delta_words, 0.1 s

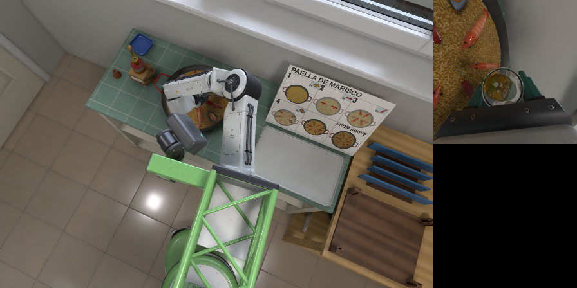R -35 1120 576, 51 55 66, 20 -82 53, 58. Base. Camera 2004, 0 96 27, 100 0 0

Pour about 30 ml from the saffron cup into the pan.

R left 2 up 1 near 1 tipright 5 close 10 B500500500
